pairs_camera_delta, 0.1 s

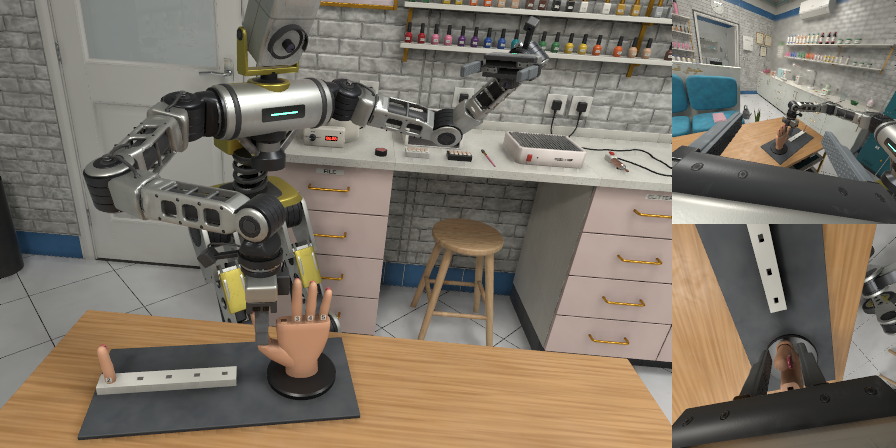R -126 177 828, -6 89 44, -15 -45 88, 36. L 319 -308 1002, -65 37 -67, -76 -27 59, 110. Base. Camera 651, 6 -89 -45

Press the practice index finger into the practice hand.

R: position x=+0 y=+0 z=+0 rotation rx=+0.1 ry=+0.0 rz=+0.1 | L: position x=+0 y=+0 z=+0 | base forward=+0 left=+0 turn_left=+0.0
